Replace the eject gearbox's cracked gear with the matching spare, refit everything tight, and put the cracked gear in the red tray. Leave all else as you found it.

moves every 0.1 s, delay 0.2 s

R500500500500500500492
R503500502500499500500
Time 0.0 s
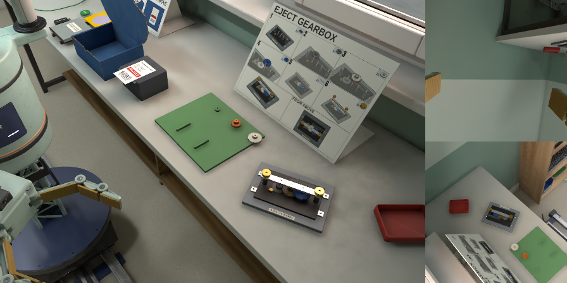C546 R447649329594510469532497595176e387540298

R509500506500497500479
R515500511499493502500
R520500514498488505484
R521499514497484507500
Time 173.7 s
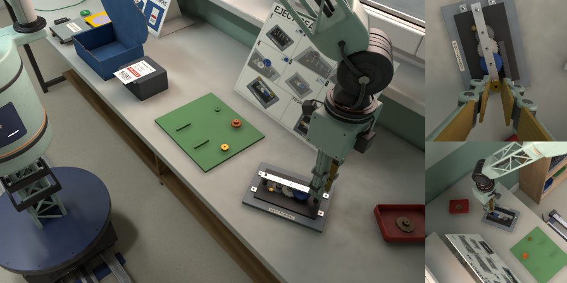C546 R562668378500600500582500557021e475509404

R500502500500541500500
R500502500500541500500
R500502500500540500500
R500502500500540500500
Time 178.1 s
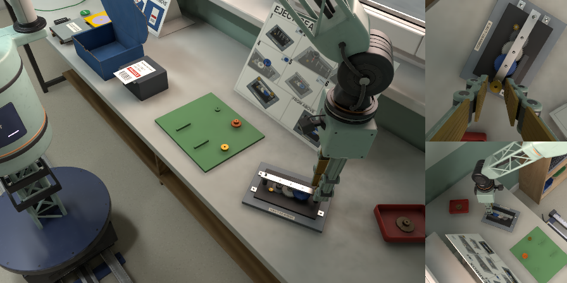C546 R562669378500600500507500600031e475509404

R500500500500475500500
R500500500500463500500
R500500500500460500500
R500500500500460500500
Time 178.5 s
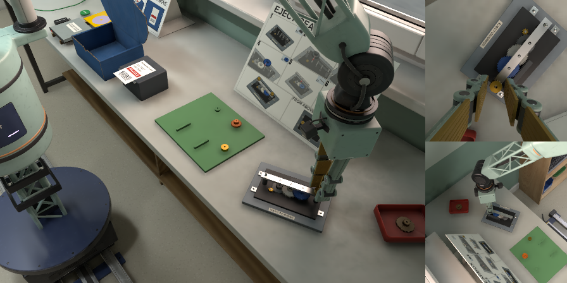C546 R562669378500600500474500597028e475509404

R500500500500460500500
R500500500500460500500
R500500500500461500500
R500500500500461500500
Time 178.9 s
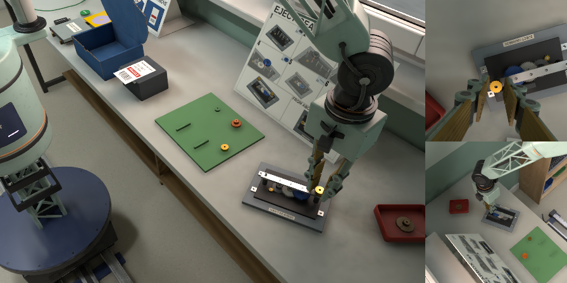C546 R562669378500600500423500564028e475509404

R500500500500461500500
R500500500500460500500
R500500500500460500500
R500499500500460500500
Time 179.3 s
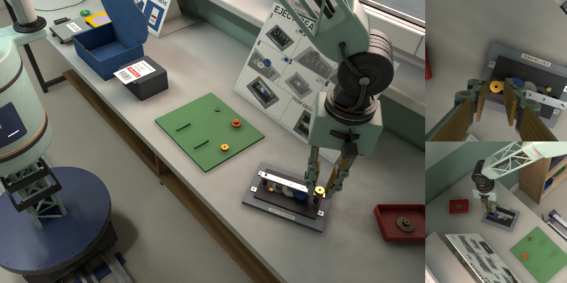C546 R562669378500600500400500509028e475509404

R500500500500461500500
R500500500500461500500
R500500500500461500500
R500500500500460500500
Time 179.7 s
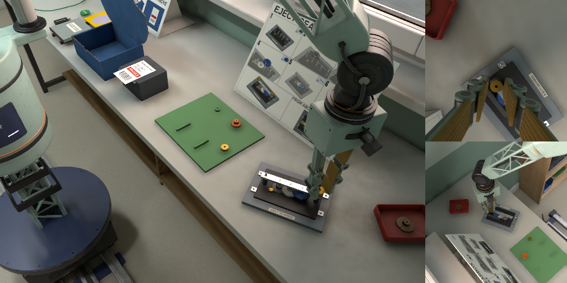C546 R562669378500600500413500451028e475509404

R500500500500460500500
R500500500500461500500
R500500500500461500500
R500500500500460500500
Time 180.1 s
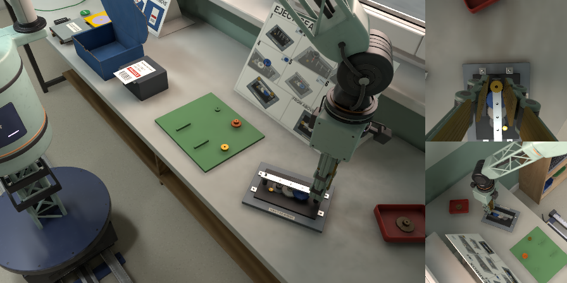C546 R562669378500600500457500410028e475509404

R500500500500460500500
R500500500500461500500
R500500500500460500500
R500500500500460500500
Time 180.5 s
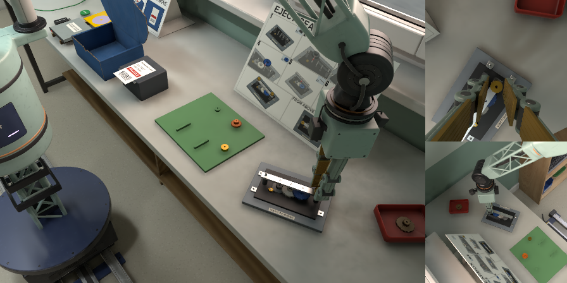C546 R562669378500600500517500401028e475509404

R500499500500460500500
R500499500500461500500
R500500500500461500500
R500500500500460500500
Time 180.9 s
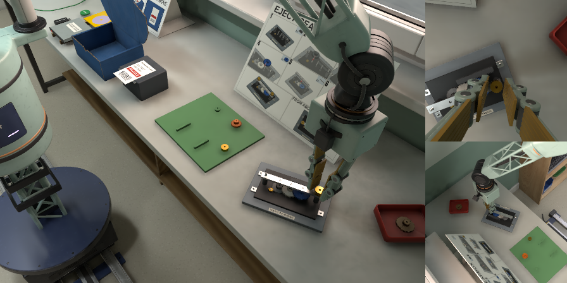C546 R562668378500600500570500429028e475509404

R500500500500460500500
R500500500500461500500
R500500500500461499500
R500500500500460499500
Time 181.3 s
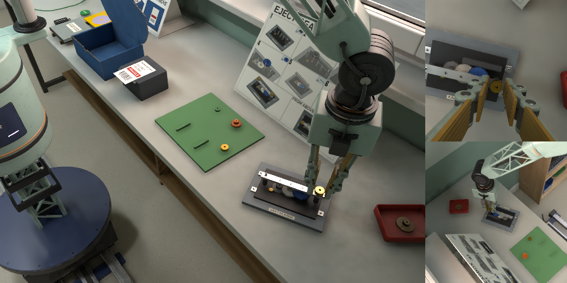C546 R562668378500600500598500482028e475509404

R500500500500461500500
R500500500500472500500
hold
hold
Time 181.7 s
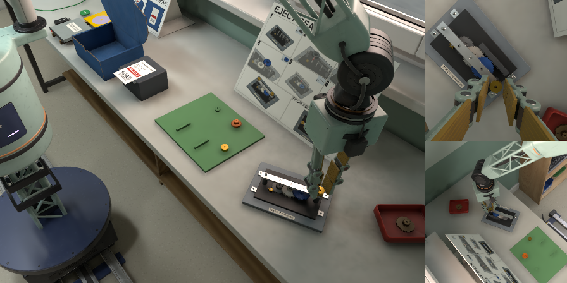C546 R562669378500600500594500535028e475509404

R500500500500501500487
hold
R500500500500500500500
hold
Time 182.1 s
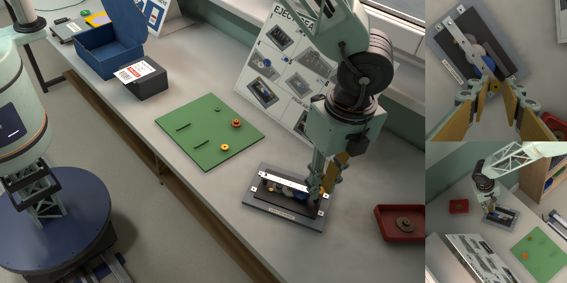C546 R562668378500600500593500536021e475509404

hold
R500500500500512500493
R500500500500529500504
R500500500500538500500
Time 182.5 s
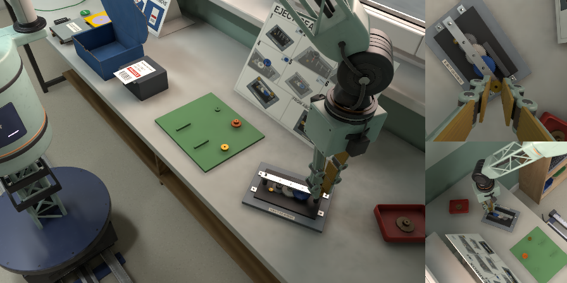C546 R562668378500600500596500529020e475509404

R500500500500539500500
R500500500500539500500
R500500500500540500500
R500500500500540500500
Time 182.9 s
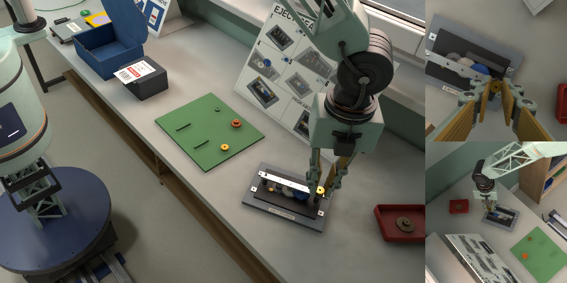C546 R562668378500600500596500471020e475509404

R500500500500539500500
R500500500500540500500
R500500500500540500500
R500500500501539500500
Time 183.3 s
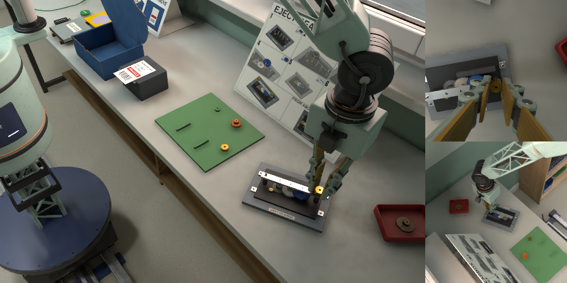C546 R562668378500600500562500421020e475509405

R500500500500539500500
R499500500500540500500
R500500500500540500500
R499500500501540500500
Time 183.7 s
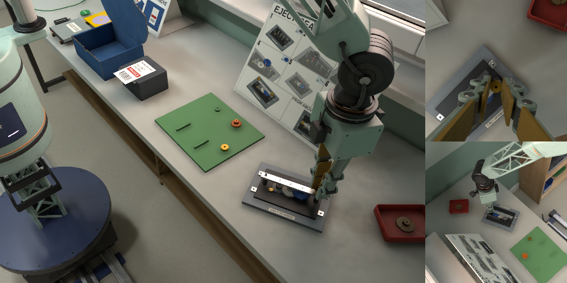C546 R562668378500600500506500400020e475509404

R500500501500539500500
R500500501500539500500
R500500501500540500500
R500500500501540500500
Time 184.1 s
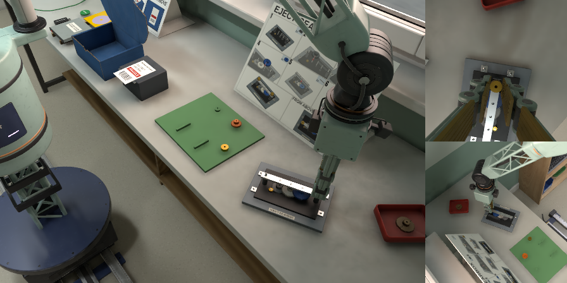C546 R562668377500600499448500415020e475509404

R500500501501539500500
R500500501501540500500
R500500501500540500500
R500500500500540500500
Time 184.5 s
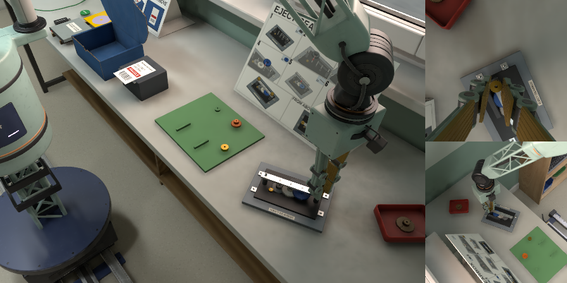C546 R562669377500600500408500460020e475509404

R500500501500539500500
R500500501501539500500
R500500501501539500500
R500500500500540500500
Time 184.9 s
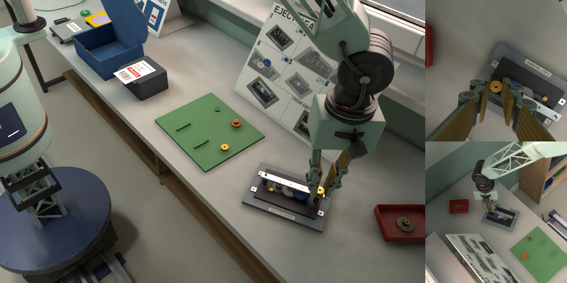C546 R562669378500600500402500520020e475509404

R500500500500540500500
R500500501500540500500
R500500501501539500500
R500500501500540500500
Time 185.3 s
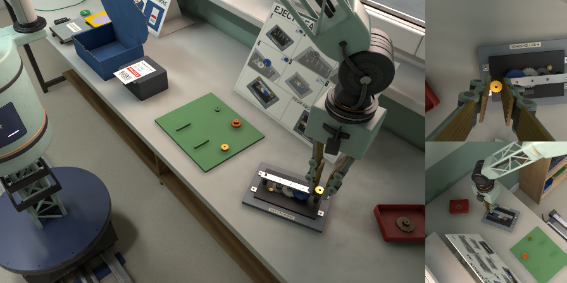C546 R562669378500600500431500573020e475509404

R500500500500540500500
R500500500500540500500
R500500500500538500500
R500500501500524500500
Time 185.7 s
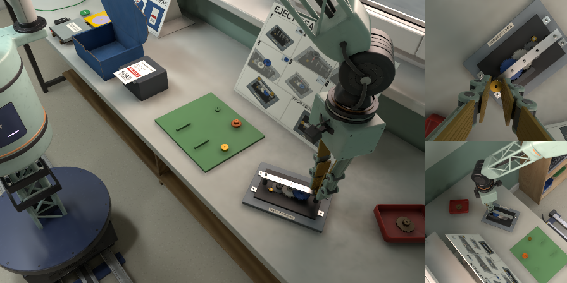C546 R562669378500600500485500599020e475509404

R500500501500508499500
hold
hold
R500500500500500501510
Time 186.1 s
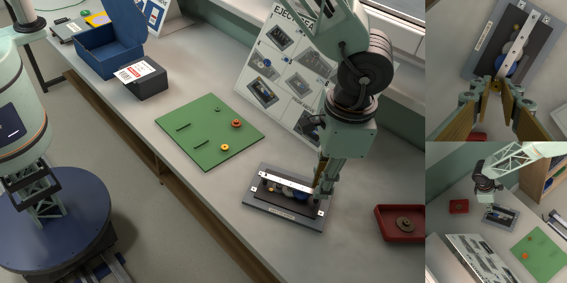C546 R562669378501600500507500600020e475509404

R500500500500500501508
hold
hold
R500500500500498500500
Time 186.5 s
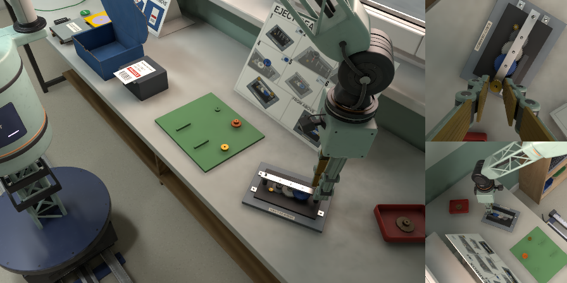C546 R562669378500600500507500600029e475509405

R500500500501484500500
R500500500501468500500
R500500500500461499500
R500500500500460499500
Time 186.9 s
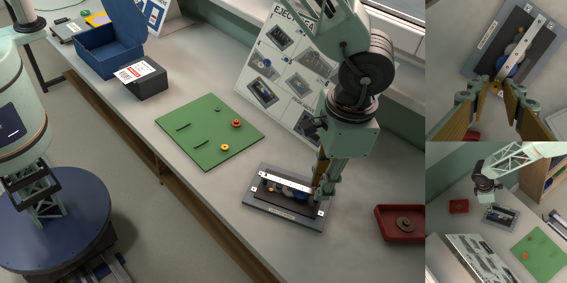C546 R562669378500600500483500599028e475509404

R500500500500460500500
R500500500500460500500
R500500500500460500500
R500500500500461500500
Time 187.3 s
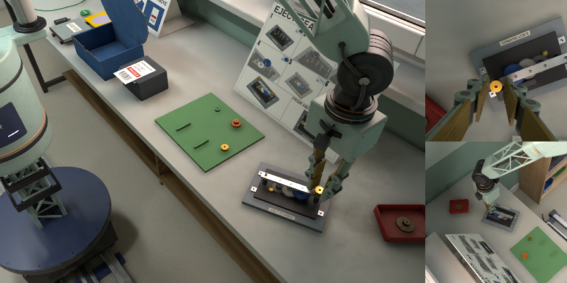C546 R562669378500600500429500571028e475509404

R500501500500460500500
R500500500500460500500
R500499500500460500500
R500500500500461500500
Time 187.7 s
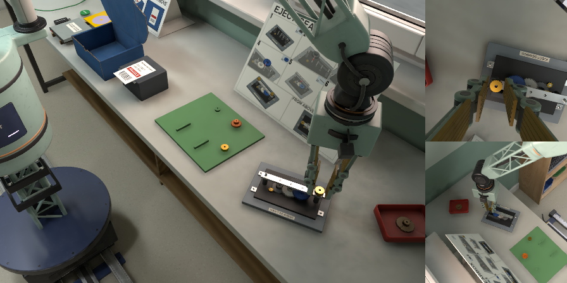C546 R562669378500600500401500517028e475509404

R500500500500460500500
R500500500500460500500
R500500500500460500500
R500500500500460500500
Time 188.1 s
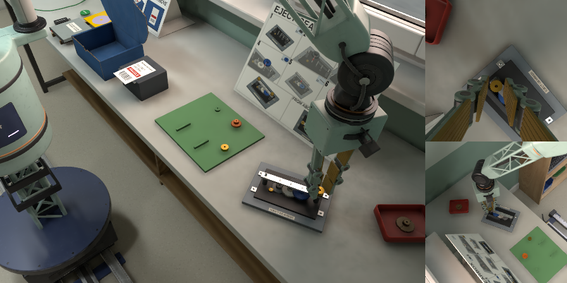C546 R562669378500600500410500457028e475509404

R500500500500461500500
R500500500500461500500
R500500500500460500500
R500500500500460500500
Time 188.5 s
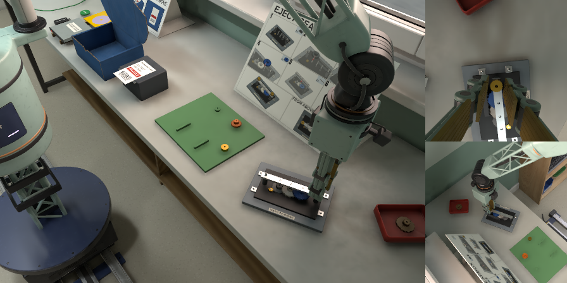C546 R562669378500600500450500413028e475509404

R500500500500460500500
R500500500500460500500
R500500500500460500500
R500500500500460499500
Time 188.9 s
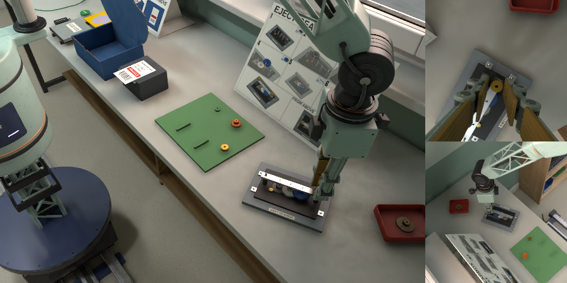C546 R562669378500600500510500400028e475509404

R500500500500460499500
R500500500500460500500
R500500500500460500500
R500500500500461500500
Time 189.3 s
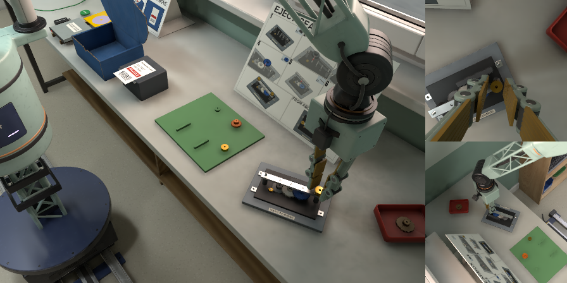C546 R562669378500600500566500425028e475509404

R500500500500461500500
R500500500500460500500
R500500500500460500500
R500500500500460500500
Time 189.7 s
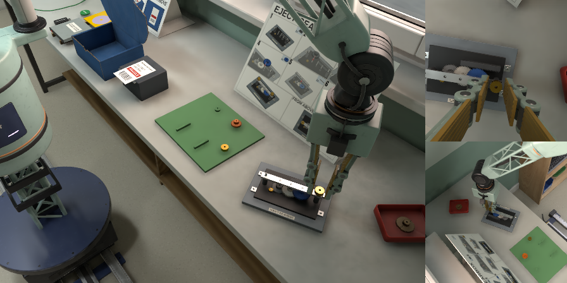C546 R562669378500600500597500476028e475509404

R500501500500460500500
R500500500500464500500
R500499500500479500500
hold
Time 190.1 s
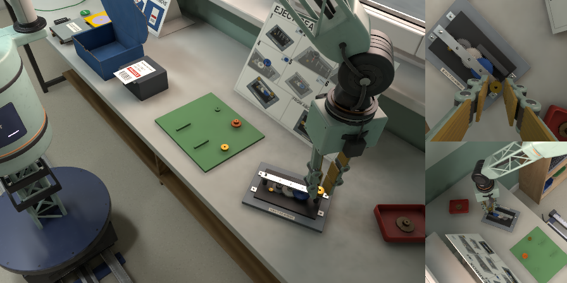C546 R562669378500600500594500534028e475509404

hold
R500500499500500500486
hold
R500500500
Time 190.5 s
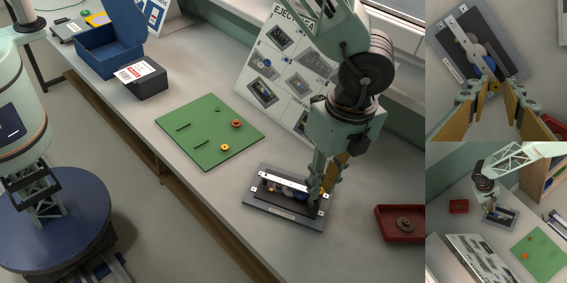C546 R562669378500600500592500540028e475509404

hold
hold
hold
R500500500500504500493
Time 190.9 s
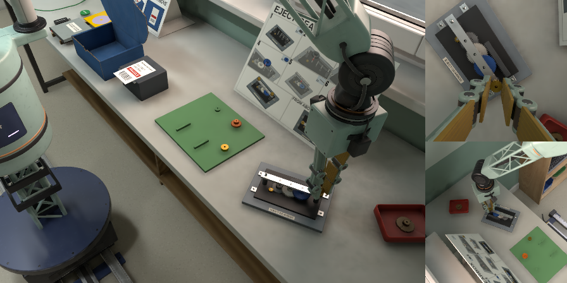C546 R562669378500600500592500540020e475509404

R500500500500519500504
R500500500500534500500
R500500500500540500500
R500500501500539500500
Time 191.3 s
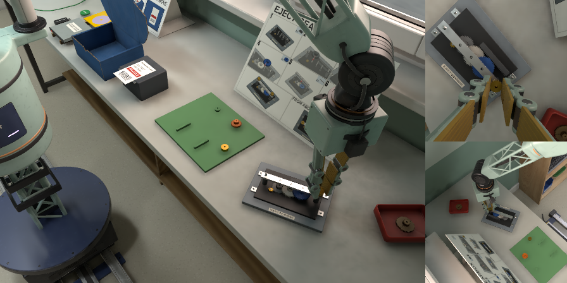C546 R562669378500600500599500513020e475509404

R500500501500539500500
R500500500500540500500
R500500500500540500500
R500500500500540500500
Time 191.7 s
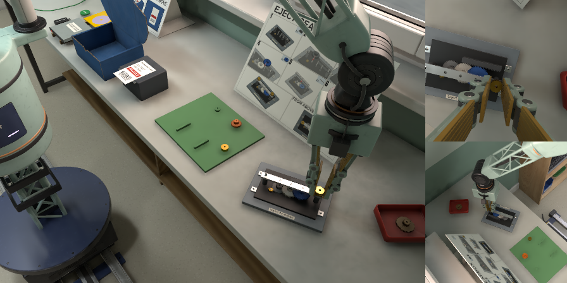C546 R562669378500600500589500454020e475509404

R500500501500540500500
R500500501500540500500
R500500500500540500500
R500500500500540500500
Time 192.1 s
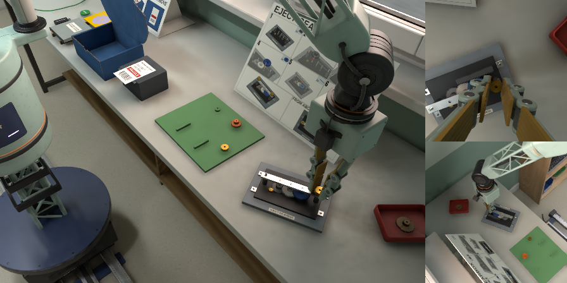C546 R562669378500600500546500411020e475509404

R500500500500540500500
R500500501500540500500
R500500501500540500500
R500500500500540500500
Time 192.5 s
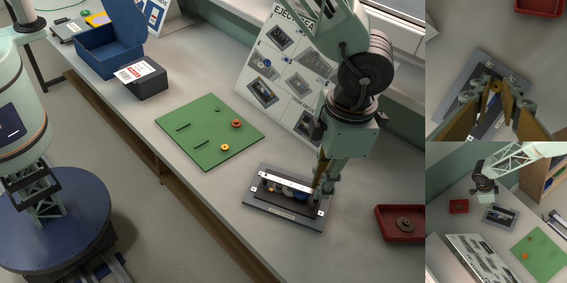C546 R562669378500600500486500401020e475509404

R500500500500540500500
R500500500500540500500
R500500501500539500500
R500500501500539500500
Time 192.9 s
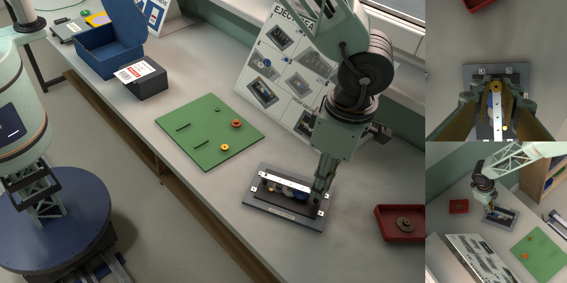C546 R562669377500600500431500427020e475509404

R500500501500540500500
R500500500501540500500
R500500500501540500500
R500500500500540500500
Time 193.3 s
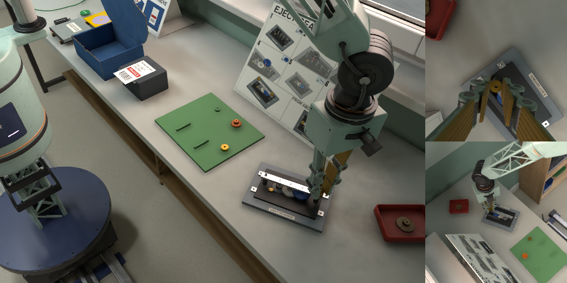C546 R562669377500600500402500479020e475509404

R500500501500540500500
R500500501500540500500
R500500501500540500500
R500500501500540500500
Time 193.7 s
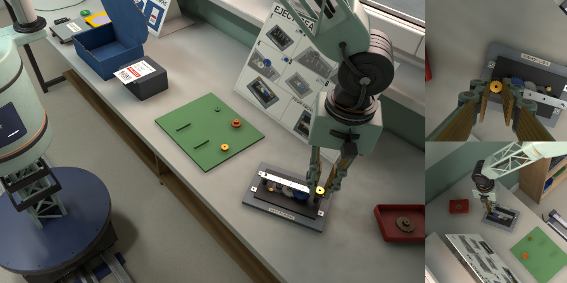C546 R562669377500600500412500547020e475509404

R500500500500540500500
R500500500501539499500
R500500500500540499500
R500500501500540500500
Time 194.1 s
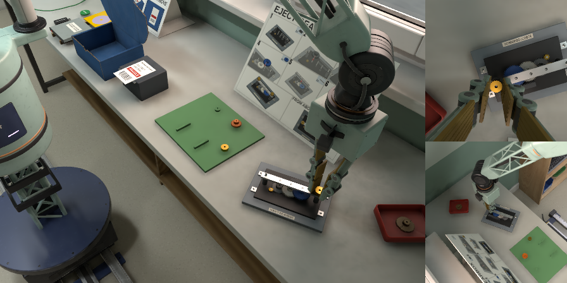C546 R562669377500600500448500585020e475509404

R500500501500540501500
R500500501500533500500
R500500500500518499500
hold
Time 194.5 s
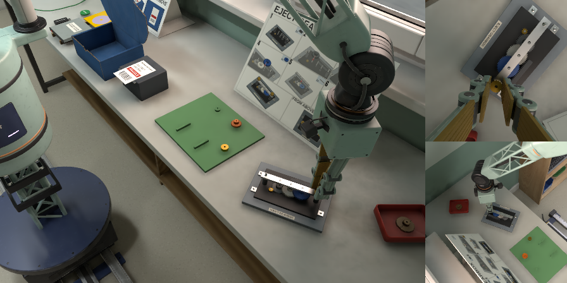C546 R562669378500600500503500600020e475509404

hold
R500500501501499501510
R500500501501500500508
R500500500500500500500
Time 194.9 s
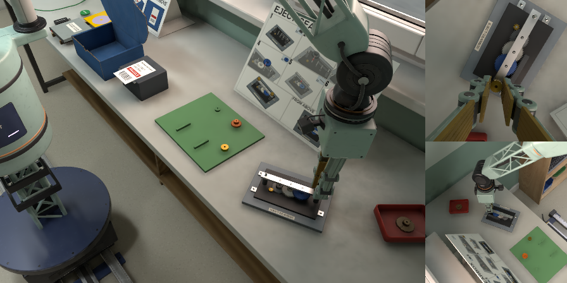C546 R562669378500600500507500600020e475509404

R500500500
R500501500500499500500
R500500500500486500500
R500500500500470500500
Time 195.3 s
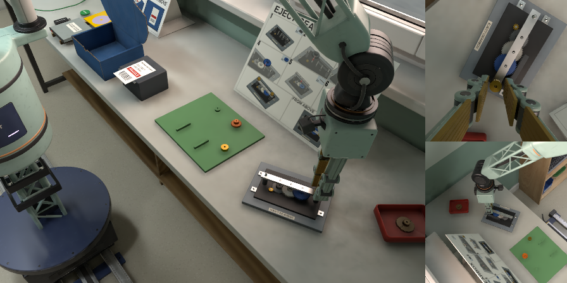C546 R562669378500600500507500600028e475509404

R500500500500462500500
R500500500500460500500
R500500500500460500500
R500500500500460500500
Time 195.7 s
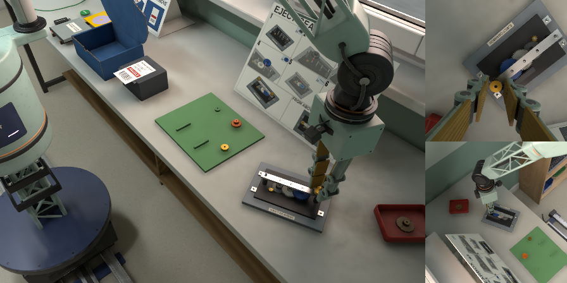C546 R562669378500600500456500590028e475509404

R500500500500460500500
R500500500500460500500
R500500500500460500500
R500500500500460500500
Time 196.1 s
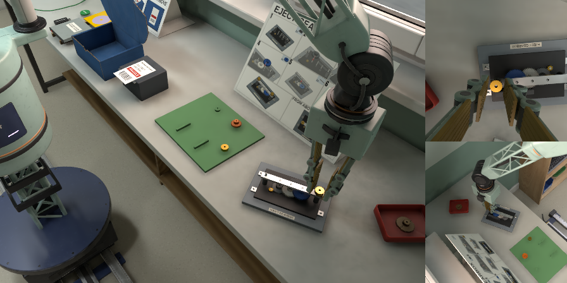C546 R562669378500600500412500548028e475509404

R500500500500460500500
R500500500500460500500
R500500500500460500500
R500500500500460500500
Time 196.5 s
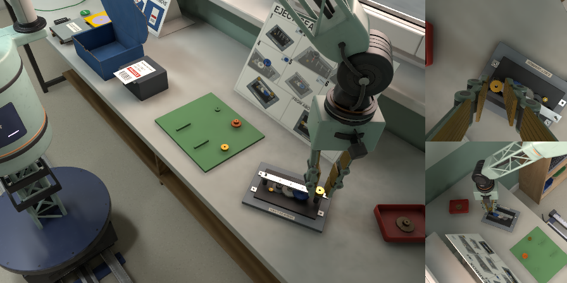C546 R562669378500600500401500488028e475509404

R500500500500460500500
R500500500500461500500
R500500500500461500500
R500500500500460500500
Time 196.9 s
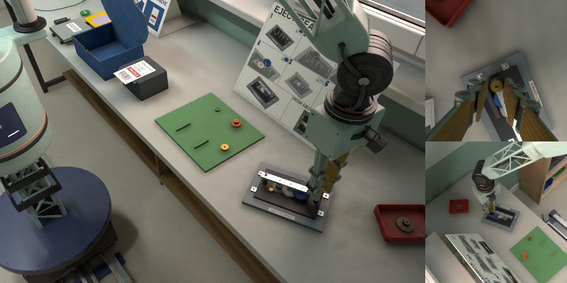C546 R562669378500600500426500433028e475509404

R500500500500460500500
R500500500500460500500
R500500500500461500500
R500500500500461500500
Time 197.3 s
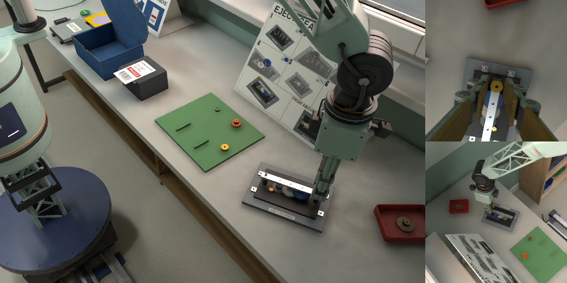C546 R562669378500600500478500402028e475509404

R500500500500460500500
R500500500500460500500
R500500500500460500500
R500500500500460500500
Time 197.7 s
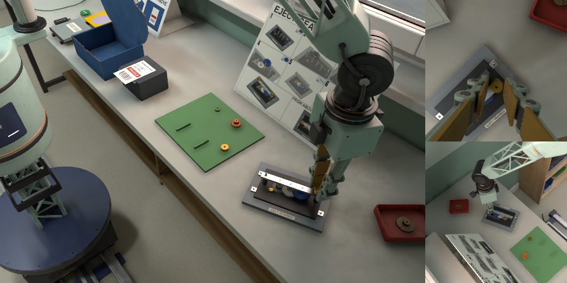C546 R562669378500600500538500407028e475509404

R500500500500460500500
R500500500500460500500
R500500500500460499500
R500500499500460499500
